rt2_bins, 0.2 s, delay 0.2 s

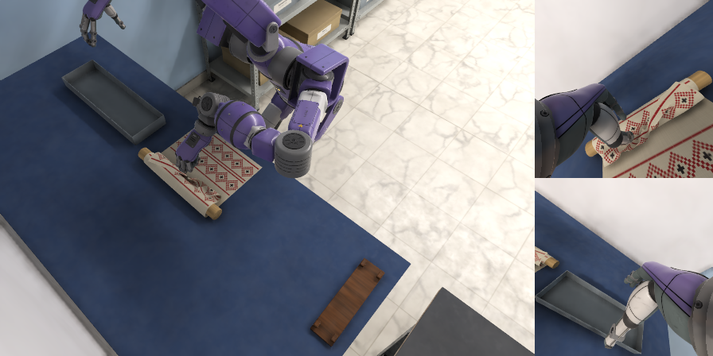R 392 -430 282, 0 0 -100, 100 0 0, 96, tips 15 -12 123, 21 106 124, 4 106 125, -13 107 122. L 487 35 86, 10 0 -100, -100 -1 -10, 14, tips 15 -27 124, 15 -67 125, 6 -43 73, -10 -40 66. Base. Camera 852 701 1107, -41 -38 -83, -68 73 0

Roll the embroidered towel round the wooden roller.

0 128 128 128 128 128 128 0 128 128 128 128 128 128 128 128 128 128 128 128 128 128 128 128 128 128 218 128 128 128 128 128 128 128 128 128 128 128 128 128 128 128
